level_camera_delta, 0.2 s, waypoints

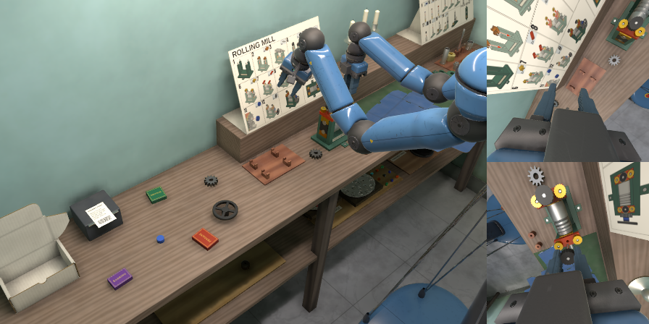R 401 1018 1545, 0 100 0, -49 0 87, 25. L 154 907 1383, -23 92 31, 80 36 -48, 44. Base. Camera 1224, 1 67 74, 100 -1 0

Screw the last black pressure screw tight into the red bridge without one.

R500509499500500500475 L500500500 B500500500
